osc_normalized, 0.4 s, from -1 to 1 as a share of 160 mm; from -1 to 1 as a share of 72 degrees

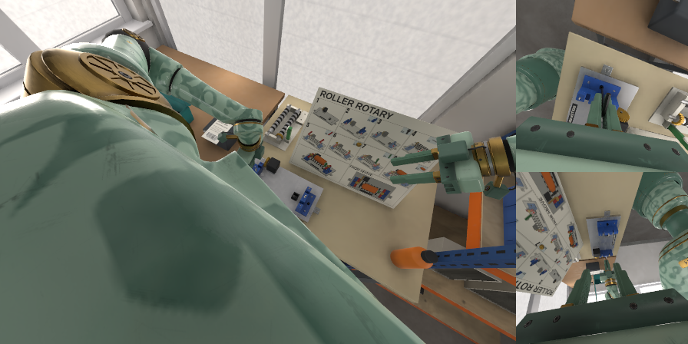R 447 -2 288, -33 57 -75, -87 -50 0, 41. L 264 327 88, 0 0 -100, 90 44 0, 4. Base. Head 50 62. Camera 66 50 663, 30 36 -88, 77 -64 0

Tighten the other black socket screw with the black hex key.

[0.000, 0.000, 0.000, 0.000, 0.000, 0.000, 0.26, 0.000, 0.000, -0.041, 0.000, 0.001, 0.023, 1.00, 0.000, 0.000, 0.000, 0.000, 0.000]
